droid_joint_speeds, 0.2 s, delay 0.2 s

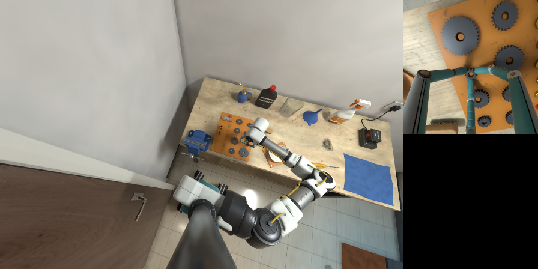R joints 67 39 -90 115 67 -85 22, 487 -98 22, 0 0 -100, 56 83 0, 19, tips 0 -16 198, 14 8 199, -14 8 199. Torso joints 497. Base. Camera 26 19 1096, 32 17 -93, 46 -89 0

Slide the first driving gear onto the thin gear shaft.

[0.07, 0.03, 0.04, 0.07, 0.08, -0.06, 0.02, 0.98, 0.000, 0.000, 0.000, 0.000, 0.000, 0.000, 0.000, 0.000, 0.000, -0.001, 0.000, 0.000, 0.00]
